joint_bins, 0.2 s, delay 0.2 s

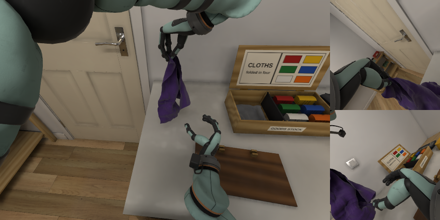R joints 6 2 -40 130 -42 -68 150, 451 -58 203, 85 52 -5, 52 -85 3, 50, tips 12 8 104, 17 70 105, 4 71 105. L joints 138 15 -117 58 155 -132 169, 556 33 357, 7 19 -98, -35 -92 -21, 0, tips 12 -34 105, 18 -40 105, 4 -38 105. Torso joints 221. Base. Head 5 38. Camera 157 7 564, 68 7 -73, 9 -100 -1

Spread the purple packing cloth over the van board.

131 127 123 124 121 118 141 158 128 128 128 128 128 128 128 128 128 128 126 127 125 130 126 129 1 128 128 128 128 128 128 128 128 128 128 128 128 128 128 128
